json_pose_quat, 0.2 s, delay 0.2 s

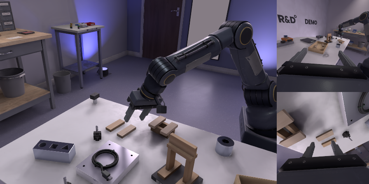R 419 -648 70, -8 -42 -90, 78 -59 20, 57. L 387 175 185, 45 -89 -7, -89 -45 0, 110. Base. Camera 1036 -404 493, -84 -32 -43, -37 93 3
{"right": {"position": [0.419, -0.648, 0.070], "rotation": [0.176, 0.882, 0.417, -0.130], "gripper": 0.057}, "left": {"position": [0.387, 0.175, 0.185], "rotation": [0.358, 0.622, -0.385, 0.580], "gripper": 0.110}, "base": [0.000, 0.000, 0.000]}

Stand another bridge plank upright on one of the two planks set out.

{"right": {"position": [0.401, -0.631, 0.080], "rotation": [0.161, 0.934, 0.318, -0.032], "gripper": 0.046}}
